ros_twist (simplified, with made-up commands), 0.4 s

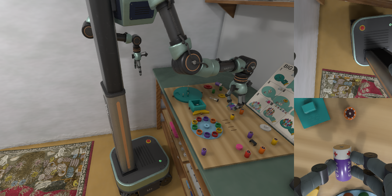R 455 -382 84, 0 0 -100, -3 -100 0, 17, tips 0 -17 145, 12 17 146, -12 17 146. L 160 281 110, 0 0 -100, -17 -99 0, 126, tips 0 75 145, 12 -74 147, -12 -74 147. Base. Camera -243 -852 608, 32 78 -54, 91 -40 -4

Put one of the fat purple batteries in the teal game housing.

right_twist: {linear: {x: -0.143, y: 0.183, z: 0.026}, angular: {x: -0.01, y: 0.00, z: -0.29}}
right_gripper: {position: 0.002}
right_thumb: {thumb_x: 0.000, thumb_y: 0.000, thumb_z: 0.000}
right_index: {index_x: 0.000, index_y: 0.000, index_z: 0.000}
right_middle: {middle_x: 0.000, middle_y: 0.000, middle_z: 0.000}
left_twist: {linear: {x: 0.000, y: 0.000, z: 0.000}, angular: {x: 0.00, y: 0.00, z: 0.00}}
left_gripper: {position: 0.126}
left_thumb: {thumb_x: 0.000, thumb_y: 0.000, thumb_z: 0.000}
left_index: {index_x: 0.000, index_y: 0.000, index_z: 0.000}
left_middle: {middle_x: 0.000, middle_y: 0.000, middle_z: 0.000}
cmd_vel: {linear: {x: 0.000, y: 0.000}, angular: {z: 0.000}}
